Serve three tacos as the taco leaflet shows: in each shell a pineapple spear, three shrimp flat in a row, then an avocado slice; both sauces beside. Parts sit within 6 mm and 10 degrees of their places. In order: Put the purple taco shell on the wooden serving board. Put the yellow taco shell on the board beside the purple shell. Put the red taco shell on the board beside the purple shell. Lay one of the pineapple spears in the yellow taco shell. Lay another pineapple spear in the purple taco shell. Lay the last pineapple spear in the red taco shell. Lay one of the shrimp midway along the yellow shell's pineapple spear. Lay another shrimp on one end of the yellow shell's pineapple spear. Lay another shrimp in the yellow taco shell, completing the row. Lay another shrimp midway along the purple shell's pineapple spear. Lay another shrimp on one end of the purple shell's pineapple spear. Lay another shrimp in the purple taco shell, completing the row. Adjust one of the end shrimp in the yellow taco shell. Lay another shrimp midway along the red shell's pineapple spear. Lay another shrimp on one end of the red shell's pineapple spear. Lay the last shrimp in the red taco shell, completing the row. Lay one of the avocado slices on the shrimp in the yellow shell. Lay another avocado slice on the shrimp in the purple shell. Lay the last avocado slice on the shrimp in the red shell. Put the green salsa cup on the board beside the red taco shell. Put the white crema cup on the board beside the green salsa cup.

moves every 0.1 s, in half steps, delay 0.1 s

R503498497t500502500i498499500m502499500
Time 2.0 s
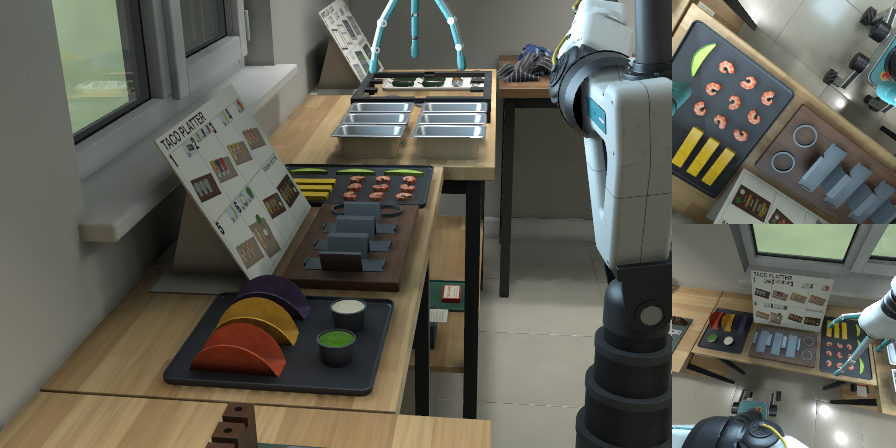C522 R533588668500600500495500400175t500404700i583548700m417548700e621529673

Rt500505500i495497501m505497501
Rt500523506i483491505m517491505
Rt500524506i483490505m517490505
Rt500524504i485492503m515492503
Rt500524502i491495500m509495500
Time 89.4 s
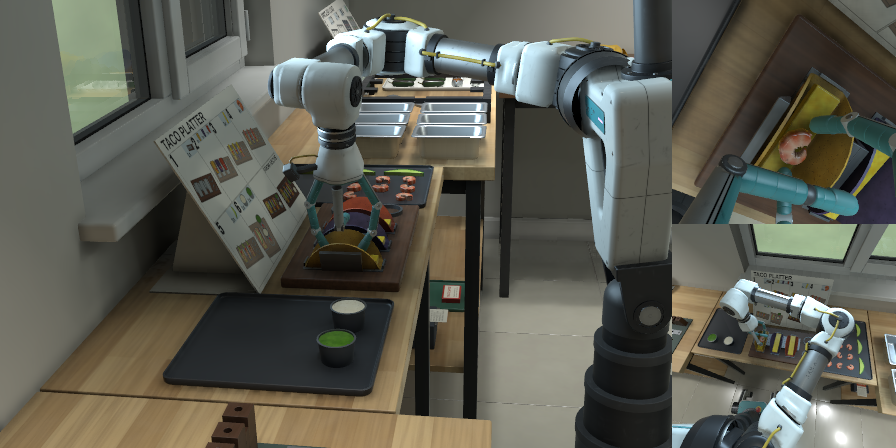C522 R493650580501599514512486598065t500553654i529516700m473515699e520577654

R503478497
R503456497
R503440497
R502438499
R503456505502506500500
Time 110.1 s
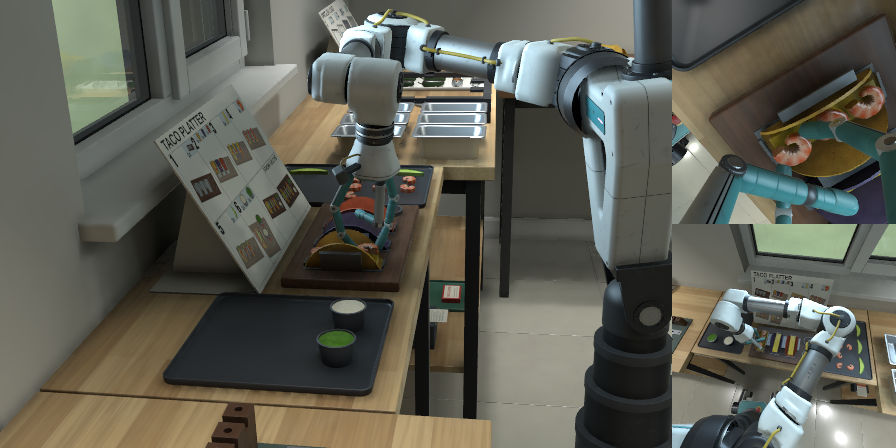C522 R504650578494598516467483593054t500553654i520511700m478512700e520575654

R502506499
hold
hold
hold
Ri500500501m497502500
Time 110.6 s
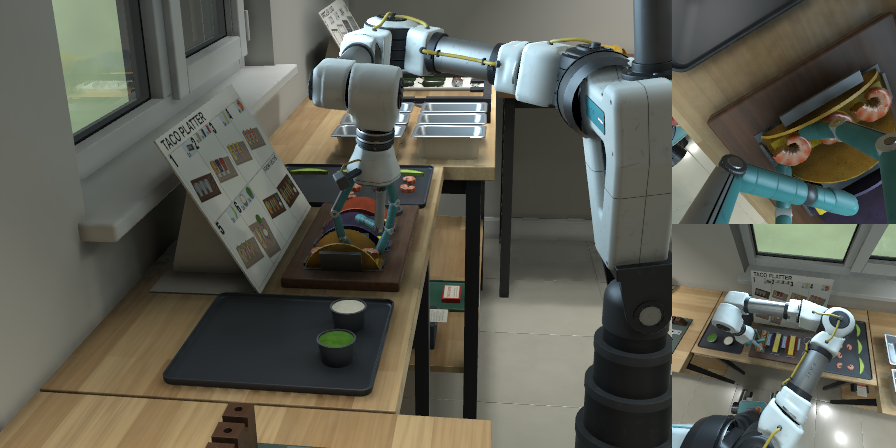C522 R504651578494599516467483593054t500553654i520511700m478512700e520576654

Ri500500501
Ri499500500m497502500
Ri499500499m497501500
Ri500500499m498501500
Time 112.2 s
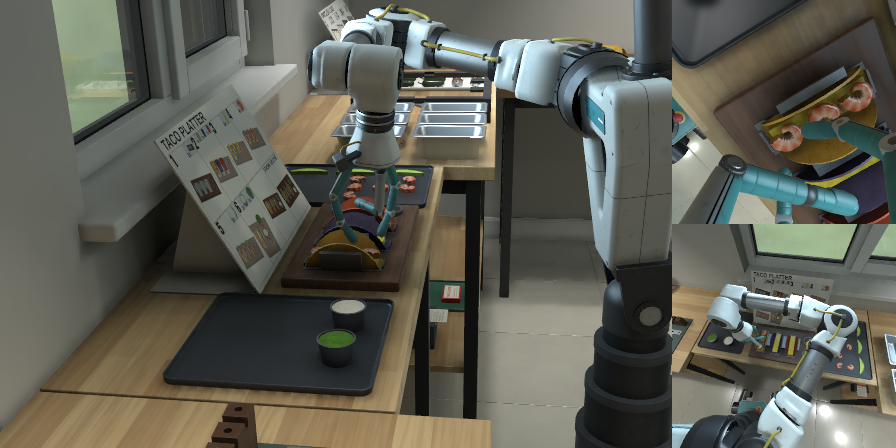C522 R504641578494599516467483593059t500553654i521512700m473515700e521571654

R509492546500516500500e536498548
R516496578500526500500e558502574
R523498617500536500500
R529498641498544500500
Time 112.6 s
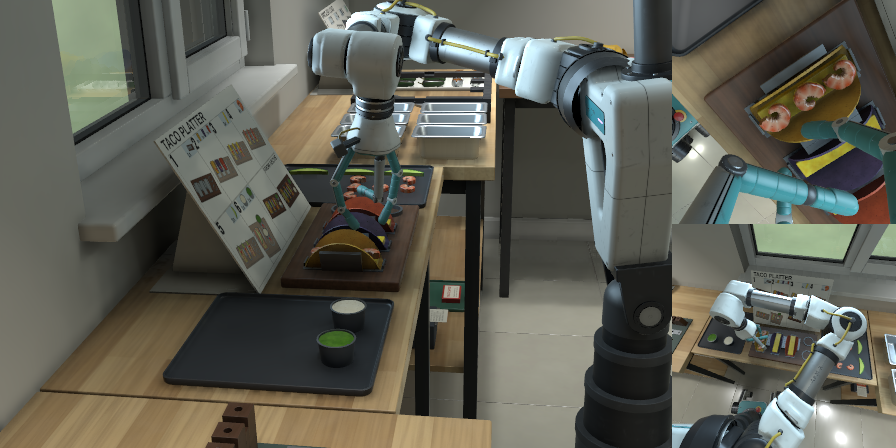C522 R506639587496599517477483596059t500553654i521512700m473515700e529571664

R532498656498550500500
R532498662498552500500
R534502663500552500500e657528598
R534506663500552500500e660526580
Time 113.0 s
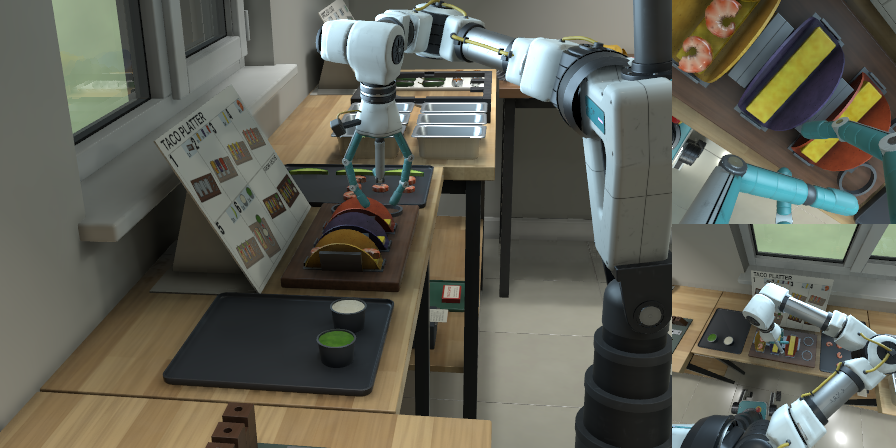C522 R511639615500599515505485599059t500553654i521512700m473515700e554576684

R533514660500552500500
R532520662500552500500
R532528664500552500500
R534532665502552500500
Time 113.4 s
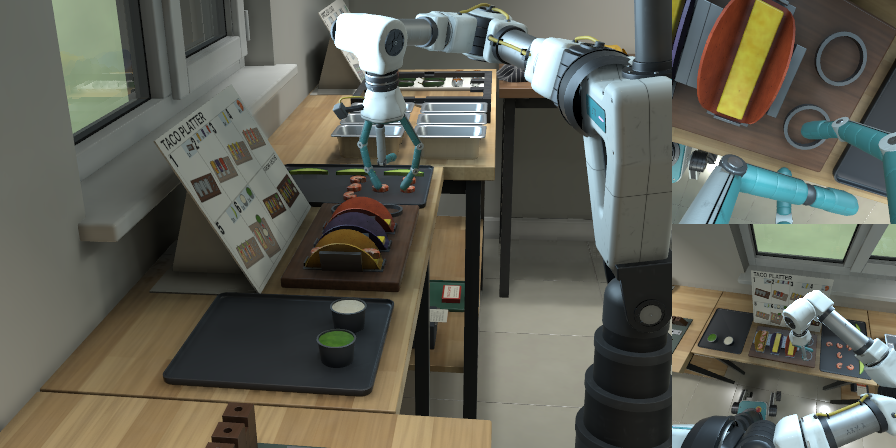C522 R517642643505599513536486592059t500553654i521512700m473515700e581582694

R534534663502552500500
R533536660502552500500
R529532643502546500500
R524528619502538500500
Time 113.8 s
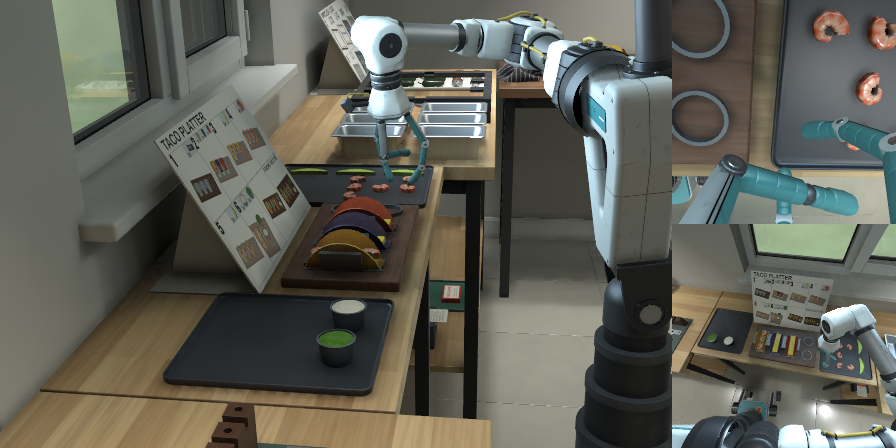C522 R523649672509599510563486577059t500553654i521512700m474515700e601586696

R517522582501526502500
R511514548502516500500e523510499
R505506520
R501500504502502500500
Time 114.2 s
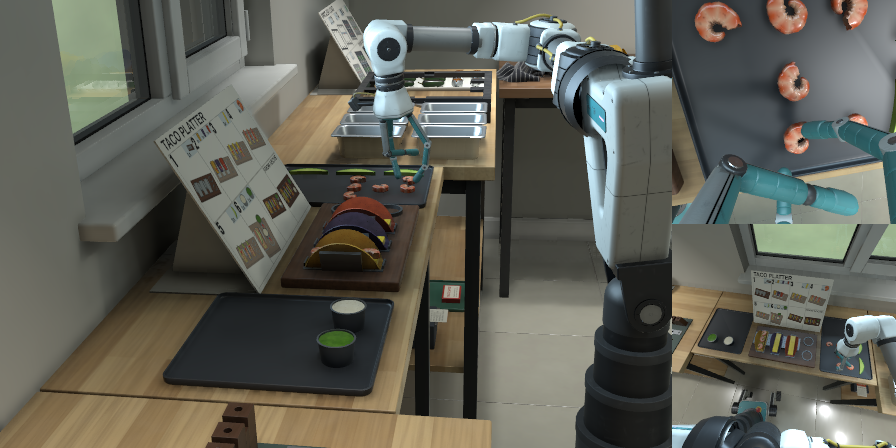C522 R526653686510599509574486566059t500553654i521512700m473515700e606587695

hold
hold
hold
hold
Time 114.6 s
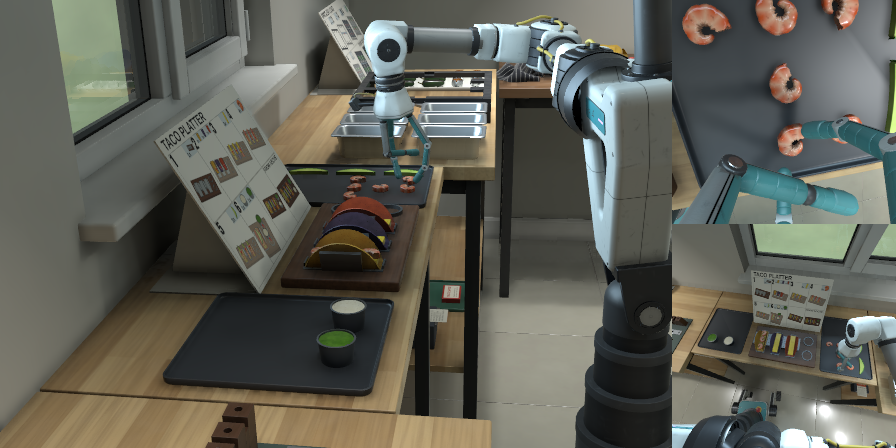C522 R526653686510599510574486566059t500553654i521512700m473515700e606587695

Ri508504500m498501500
hold
Rm498501500
hold
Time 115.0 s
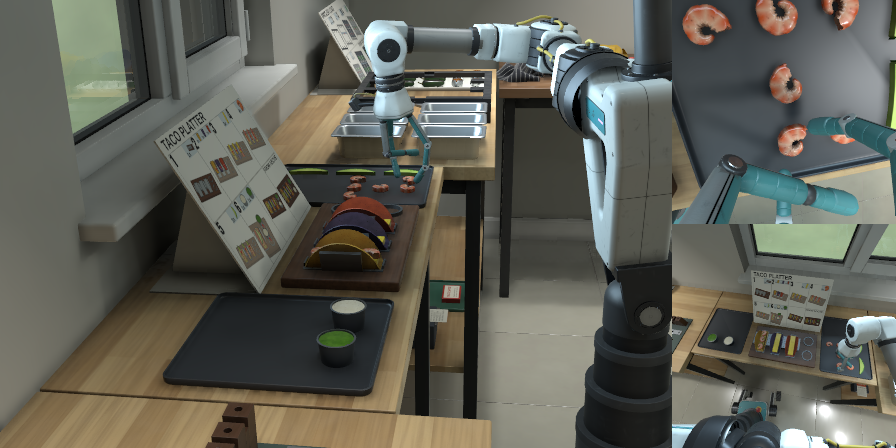C522 R526653686510599510574486566066t500553654i529516700m472516700e606587695

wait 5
R504508499500502500500
R506516499
R506524499500504500500
R504524499
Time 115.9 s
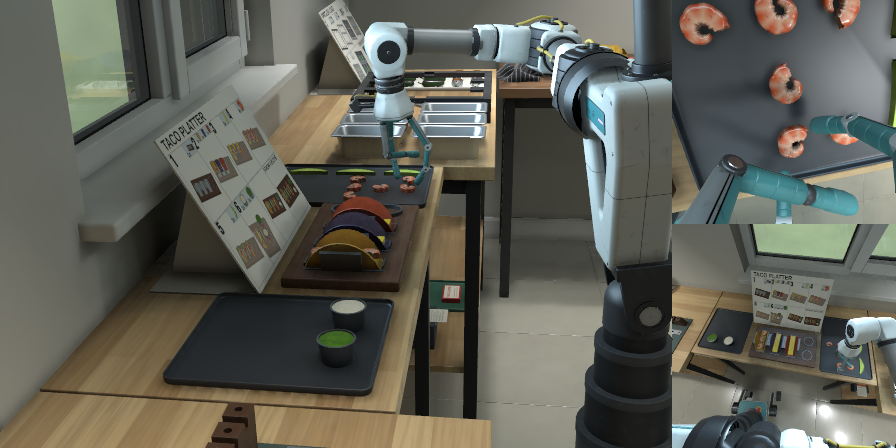C522 R526655686510599509574486565067t500553654i529516700m471516700e606587695

R503520497
R500512498
hold
R502500499
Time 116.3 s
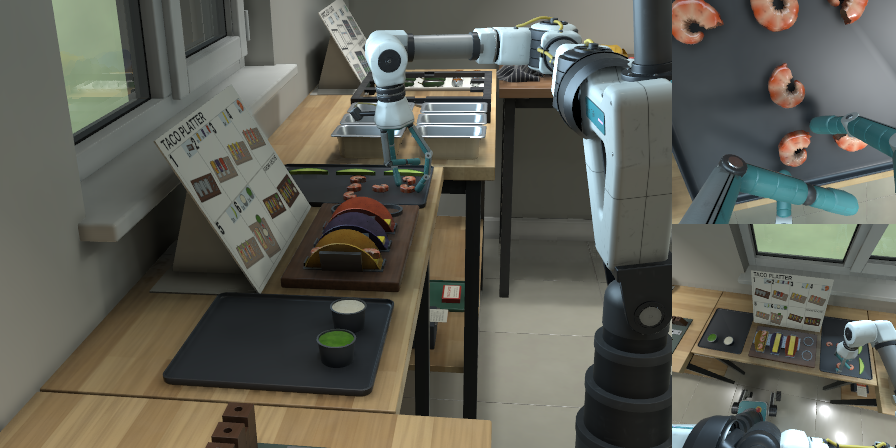C522 R526659686511599509575486564067t500553654i529516700m471516700e606588695

hold
R503498497
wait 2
Ri496498500m503498500
hold
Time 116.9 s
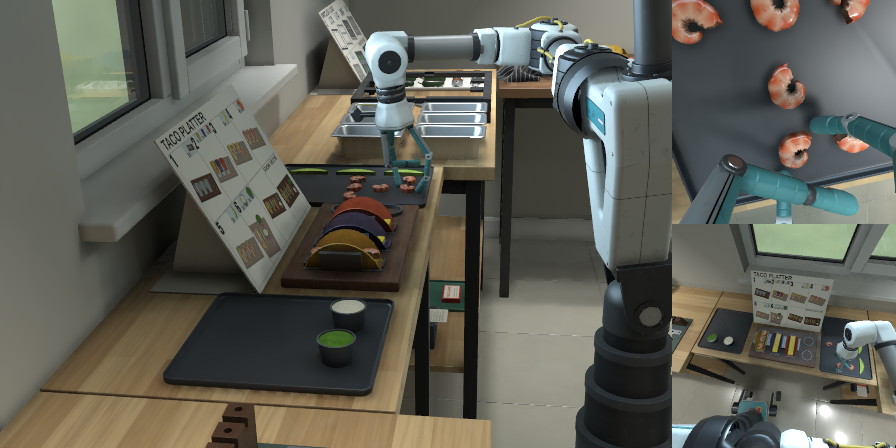C522 R526659686511599509575486564066t500553654i529516700m471516700e607588695

Rm503498500
Ri496498500m503498500
Ri496498500m503498500
Rm503498500
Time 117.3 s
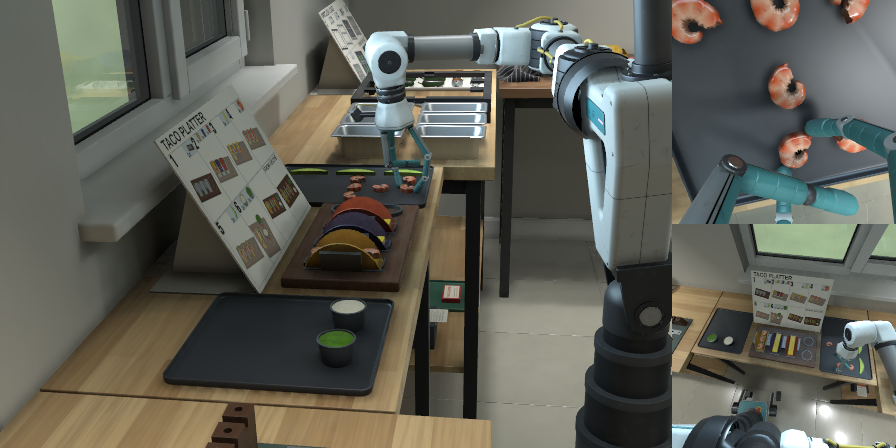C522 R526659686511599509575486564059t500553654i523513700m476514700e607588695

Ri496498500m503498500
Ri496498499m504499500
Ri495498499
Ri494498499m505500500
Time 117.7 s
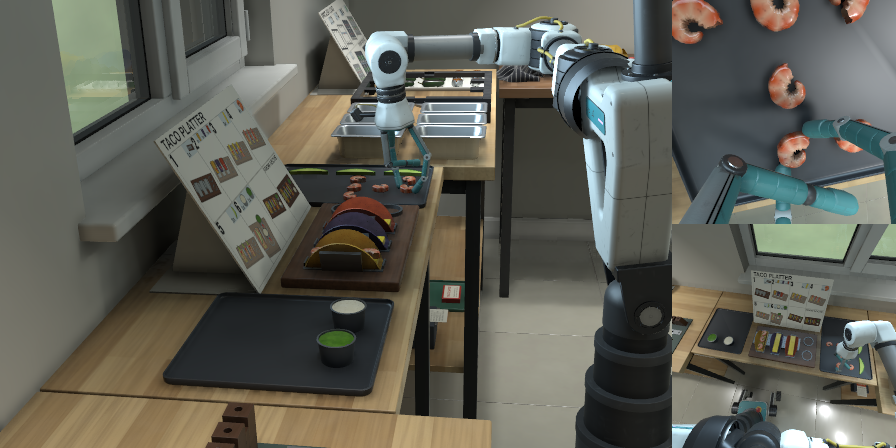C522 R526659686511599509575486564057t500553654i522512700m477513700e607588695

hold
Rm504500500
Ri494499499
Ri493499499
R502484499i493500499
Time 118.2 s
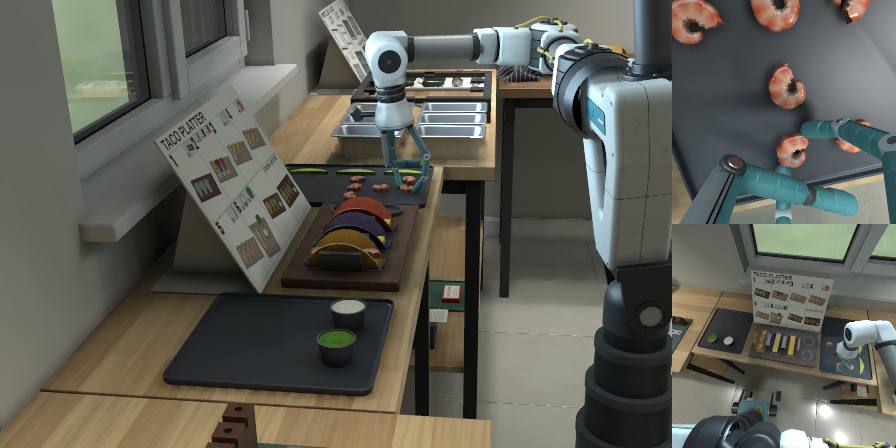C522 R526659686511599509575486564056t500553654i521512700m477513700e606588695

R501458496
R497424485500496502500
R490396467500492502500
R481400436500486500500
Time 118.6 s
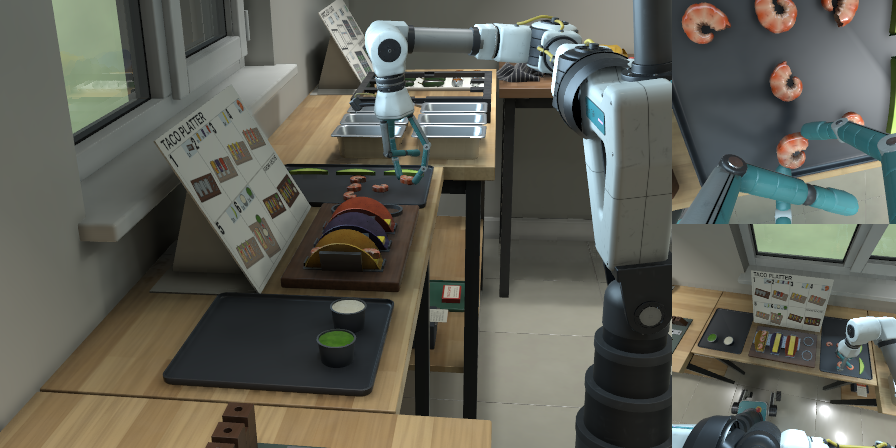C522 R526649684510599509574487566057t500553654i520512700m476513701e605587695

R467426397500478498500
R459458366500470498500e409480501
R451480346500466498500i495499499
R449492337500464500500e380470485
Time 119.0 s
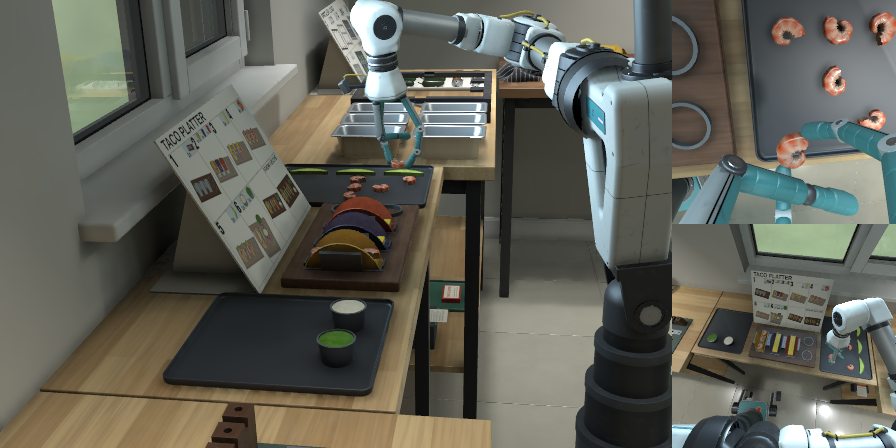C522 R519639665509599511563486577057t500553654i520512700m476513701e590584695

R448498333500464500500e372470477
R448498335500464500500e366468465
R448498333500464500500
R448498335498462500500
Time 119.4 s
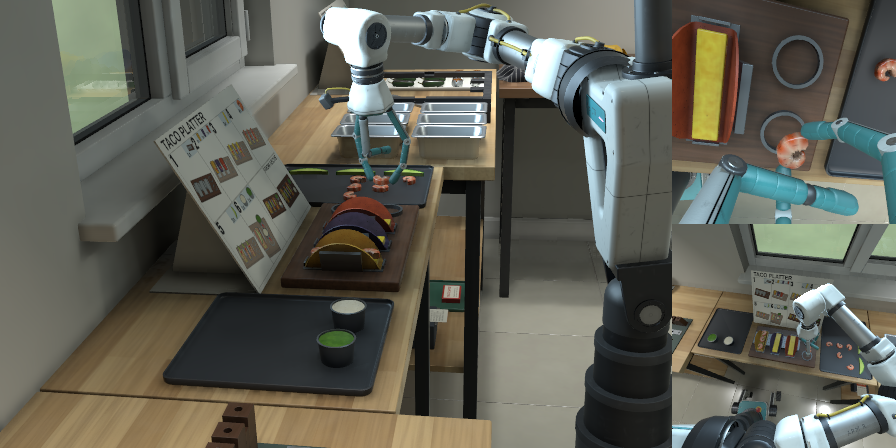C522 R509639636506599513544485588057t500553654i520512700m476513701e565578689

R450500335498462500500
R453500346498466501500e375482422
R459498364498470501500
R470498396500478502500
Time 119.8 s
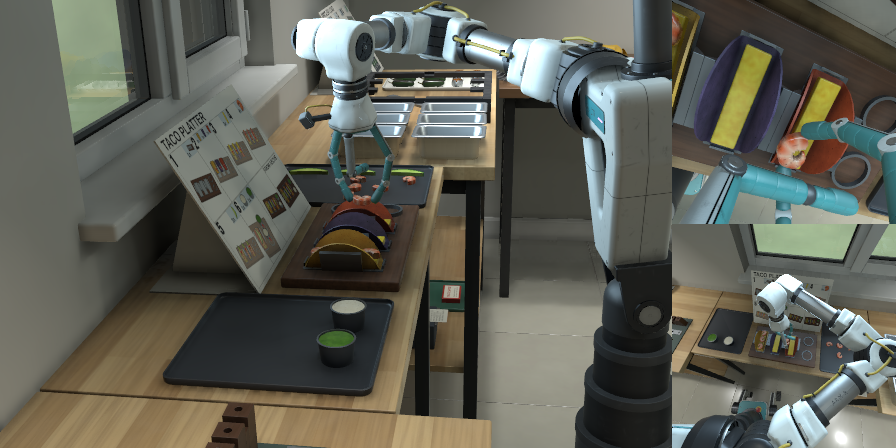C522 R499639610504599514525485596057t500553654i520512700m476513701e541574676

R481498434500486500500
R490500465500492500500
hold
R501498494498498501500
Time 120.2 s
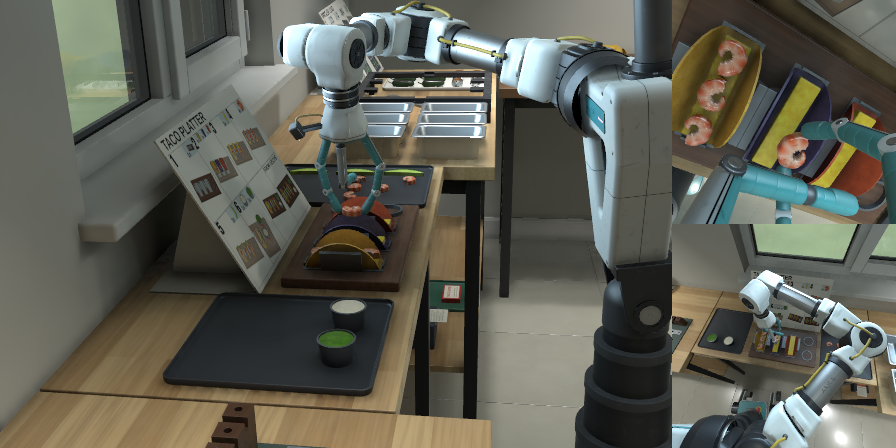C522 R496640601503599515518485597057t500553654i520512700m476513701e534574669

hold
hold
R502508499
R502518499
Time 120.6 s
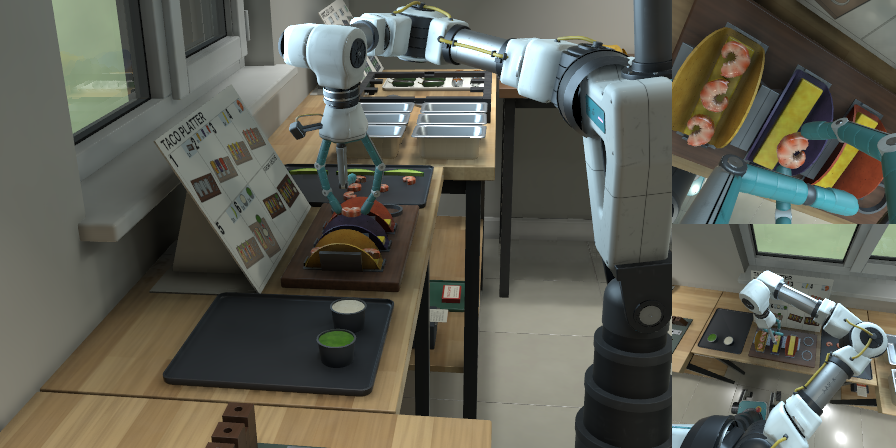C522 R496640601502599514518486597057t500553654i520512700m476513701e534574670

R502534499
R502540499
R502542499
R503536497
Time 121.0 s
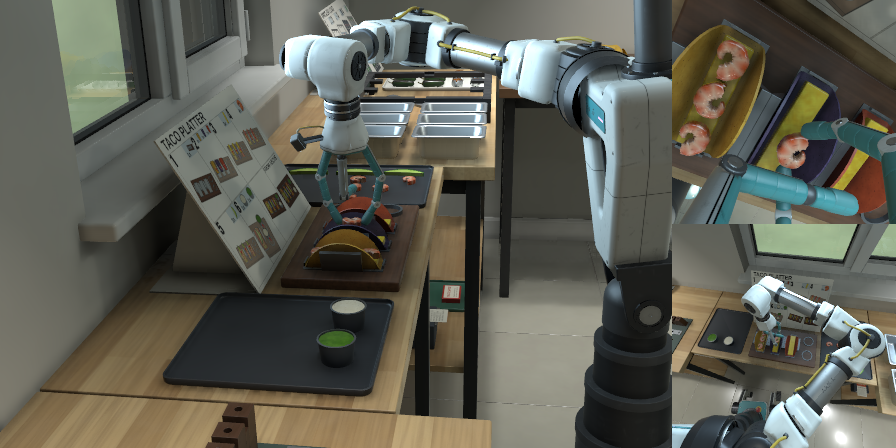C522 R496647601503599514518486597057t500553654i520512700m476513701e534577670

R501524496
R500514498
R502506499
hold
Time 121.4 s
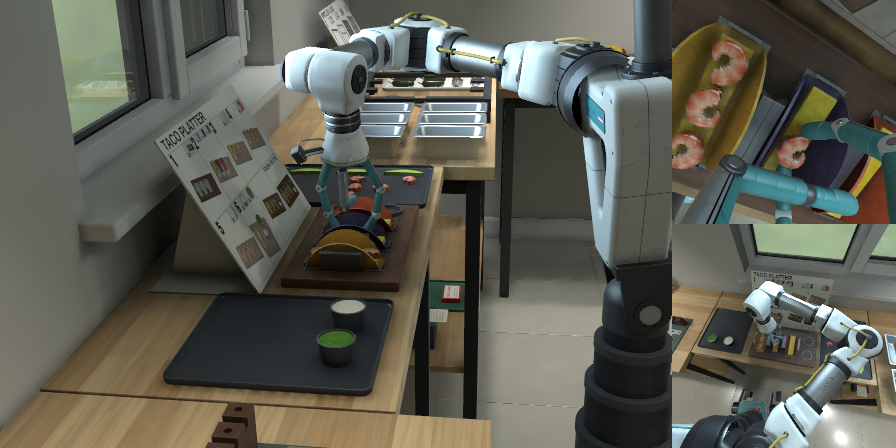C522 R496650601502599514518486597057t500553654i520512700m476513701e534579670

hold
hold
Ri503502500m496502500
hold
hold
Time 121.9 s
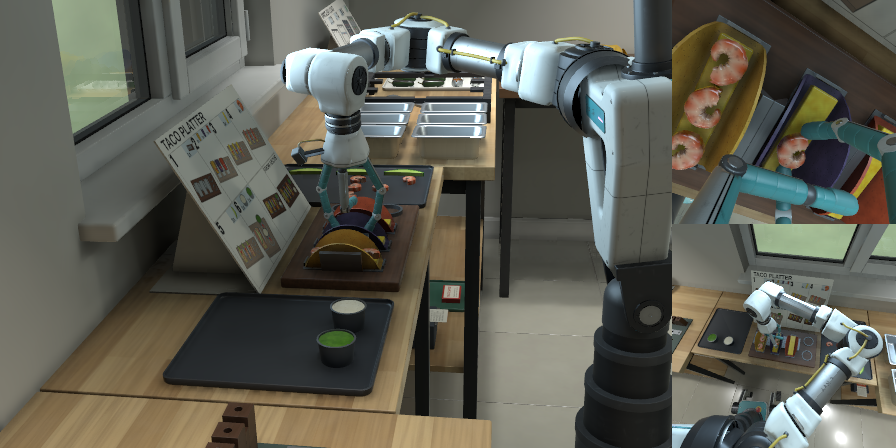C522 R496650601502599514518486597059t500553654i521513700m474514701e534579670

Ri503501500m497502500
Rm499501499
Rm499501499
Ri500500499
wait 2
R500476498
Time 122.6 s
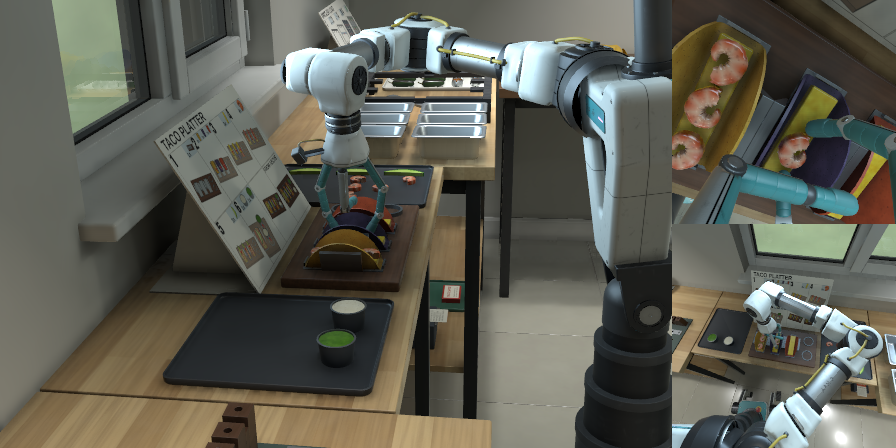C522 R496650601502599514518486597064t500553654i524515699m471516700e534579670

R500456498
R503440497e506470501
R502440499
R501456504500502500500
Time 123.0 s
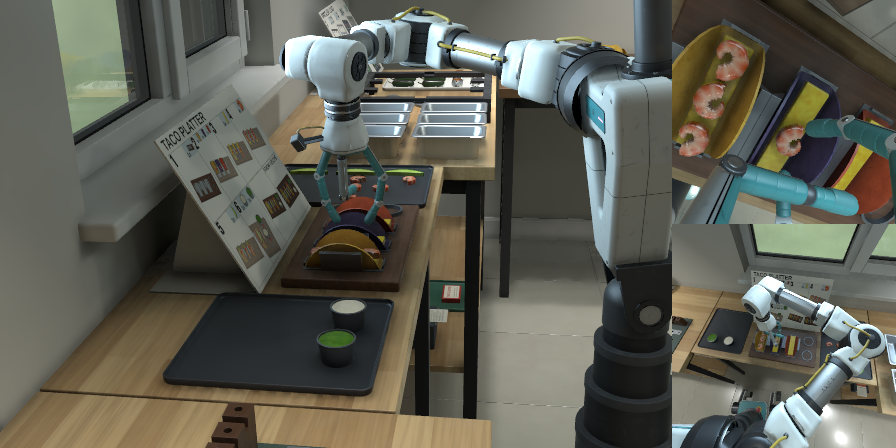C522 R496642601502599514518486597064t500553654i524515699m471516700e534575670

R501476515500506500500
R500490543500516500500
R500496576502528500500
R499498613502540500500
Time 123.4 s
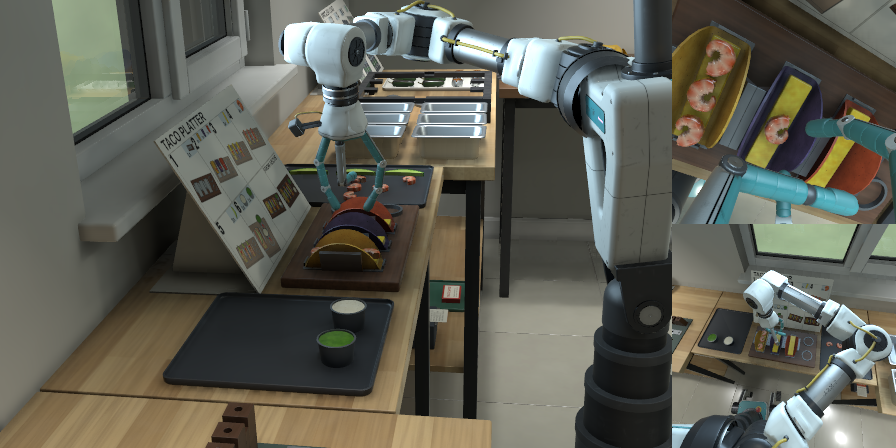C522 R496639608503599513526486596064t500553654i524515699m471516700e539574674

R497500637502548499500
R496504653502552499500
R495510657502554499500
R496520660502554499500e586518546
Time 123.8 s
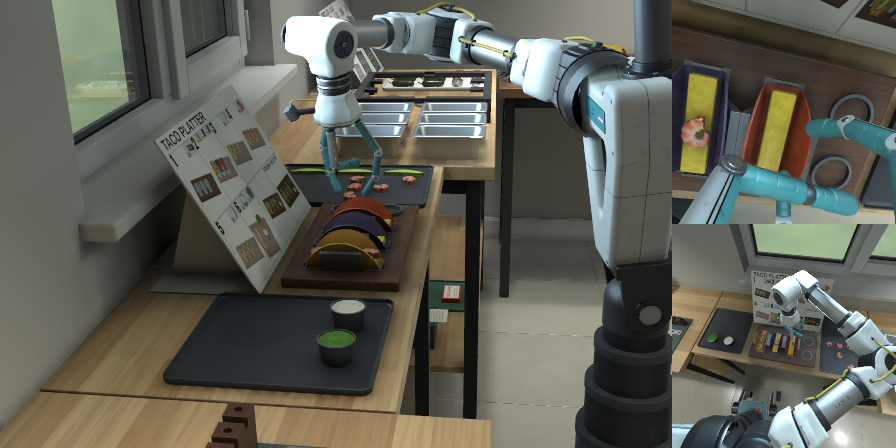C522 R496641633508599512553485583064t500553654i524515699m471516700e554578684

R496528660502554499500e579516538
R496536660504554499500e572518532
R497540656504554499500e562520525
R499542640504548499500e547518518
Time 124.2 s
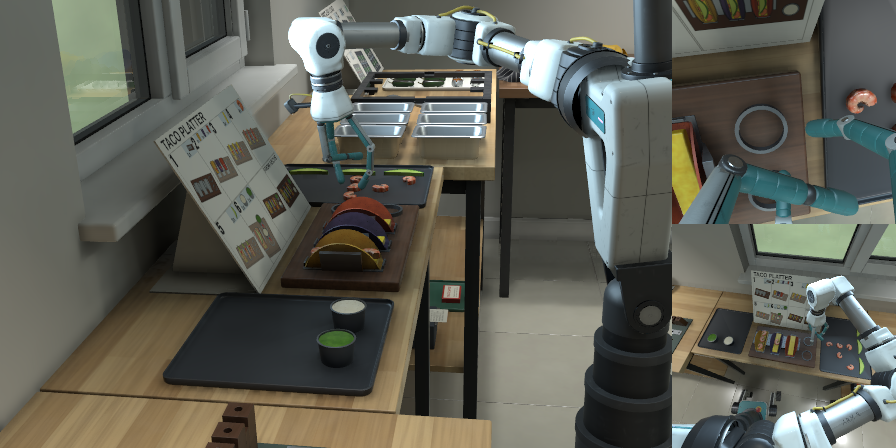C522 R495647661513599510577484562064t500553654i525515699m471516700e567581690

R498538617504540501500
R499530578502528500500
R501520546502516500500
R500510518
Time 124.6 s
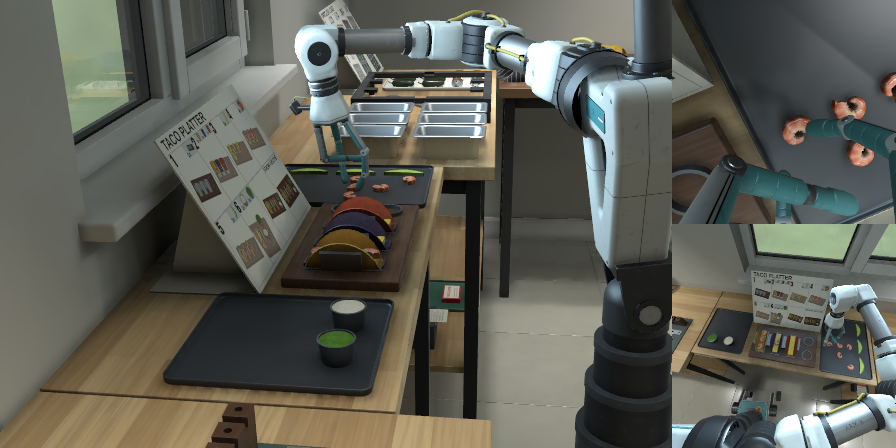C522 R495653677516599507587483545064t500553654i525515699m471516700e571583692

hold
R502498499
hold
hold
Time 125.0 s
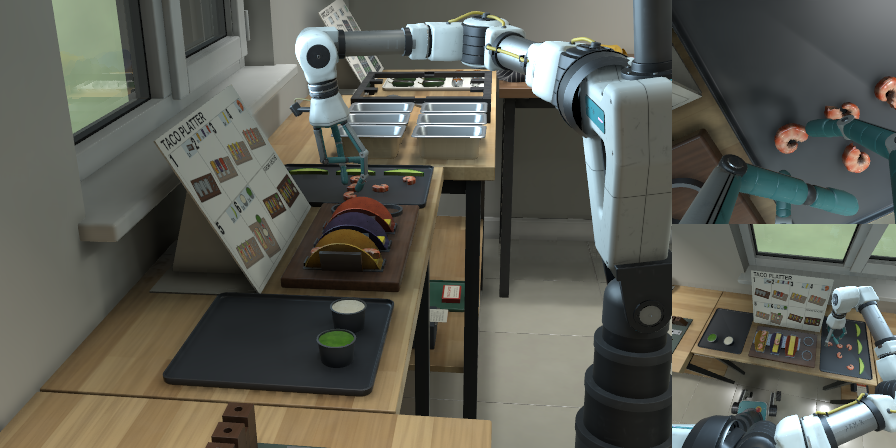C522 R495653678515599508588483545064t500553654i525515699m471516700e571583692

Ri502501500m502499499
hold
Ri502501500
Rm501500500
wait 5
R502506499500502500500
R502516499
R502524500502504500500
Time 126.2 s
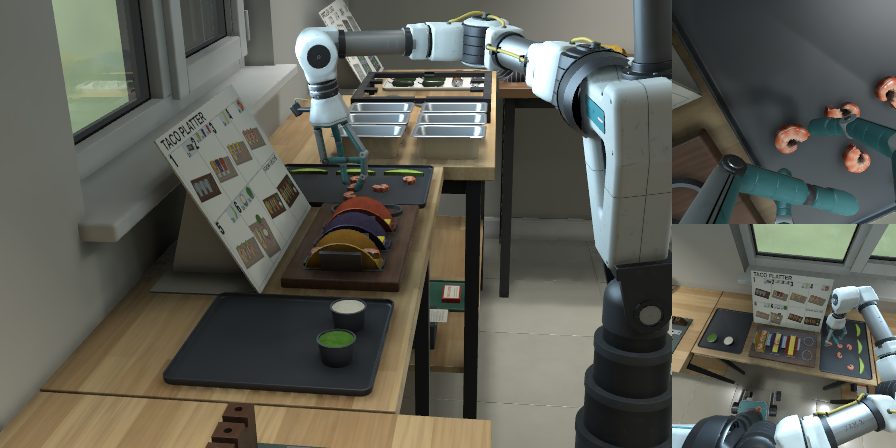C522 R495654678515599508588483544064t500553654i527516699m473516699e571583692

R502524500
R502518499
R500512498
hold
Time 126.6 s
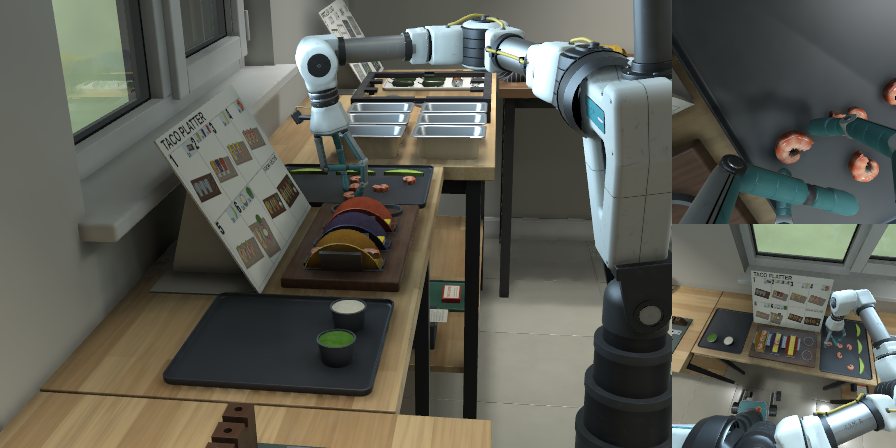C522 R495658679515598508589483543064t500553654i527516699m473516699e571584692

hold
R503498497
hold
hold
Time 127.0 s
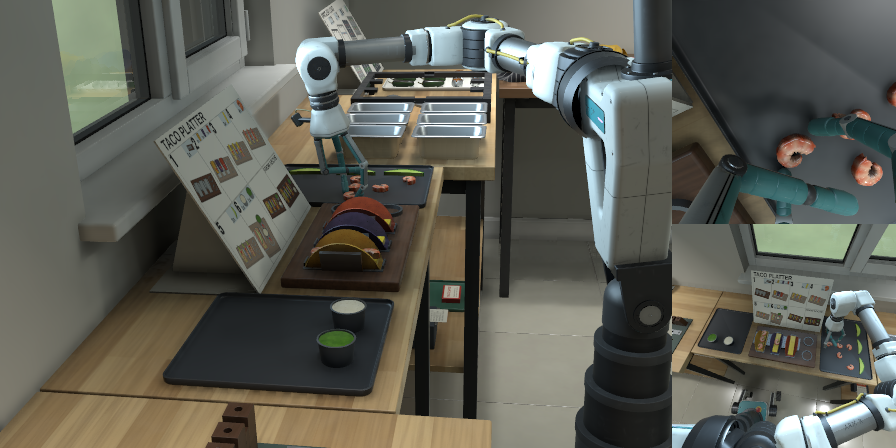C522 R495659679515598508589483543064t500553654i527516699m473516699e571584692

hold
Ri498498501m502499501
hold
Ri497498501m503499501
Ri496498500m503498500
Ri496498500m504498500
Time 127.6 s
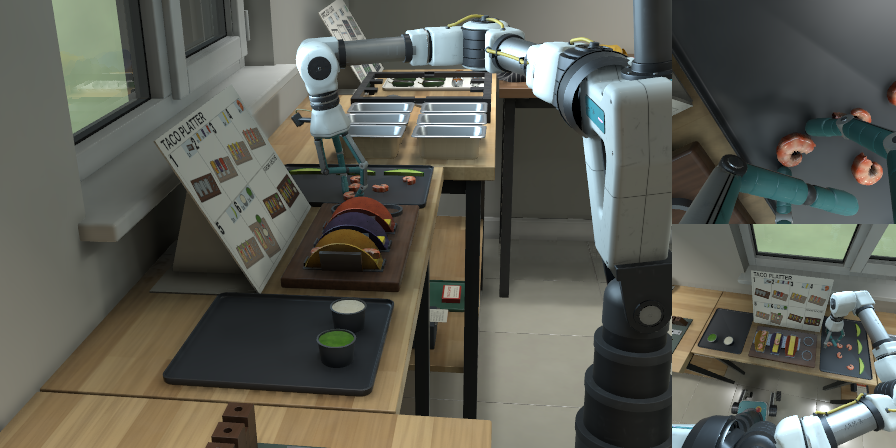C522 R495659679515598508589483543060t500553654i524514700m475515700e571584692

Ri496498500
Ri496498500
Ri495497499
Ri495497499
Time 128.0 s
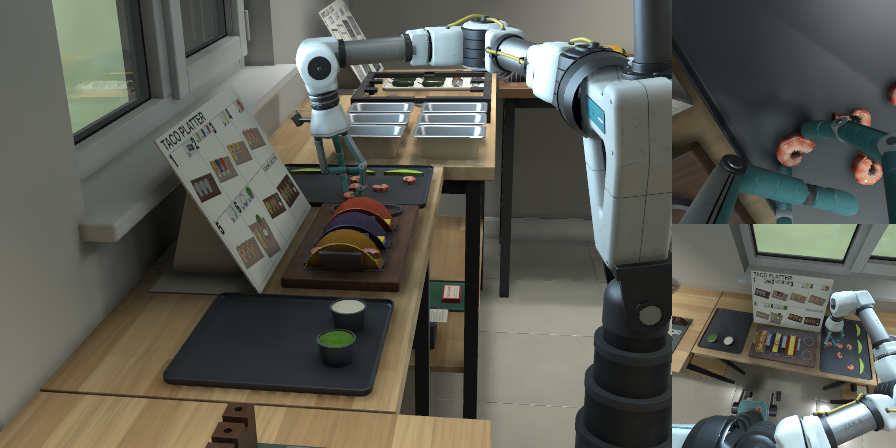C522 R495659679515598508589483543056t500553654i521512700m477514700e571584692

Ri494497499
Ri494498499
Ri494500499
hold
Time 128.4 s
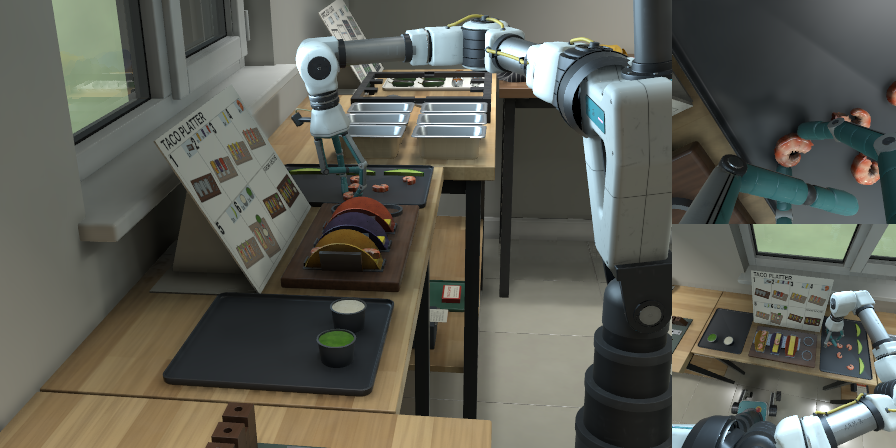C522 R495659679515598508589483543054t500553654i518510700m476514700e571584692

hold
R503470497i496500499
R501440494500504500500
R499406477500514500500
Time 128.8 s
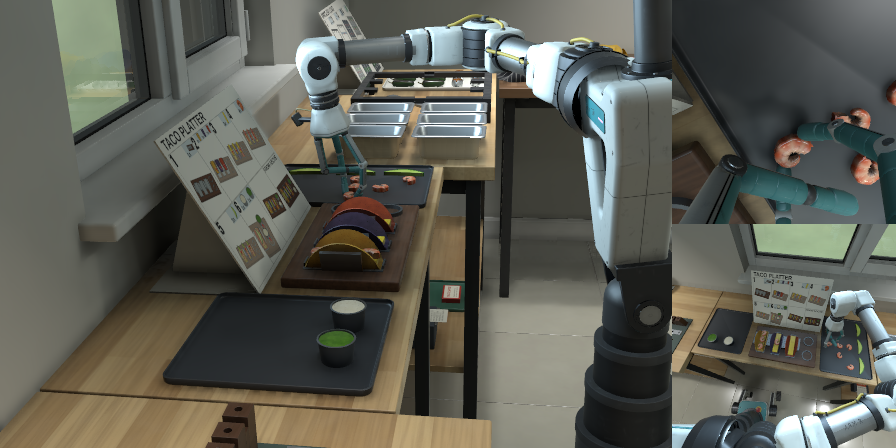C522 R495657679515598508589482543055t500553654i518510700m475513701e571583692

R496394456500530500500
R493410420500556500500
R490442388500580500500e455478483
R488472363500598500500
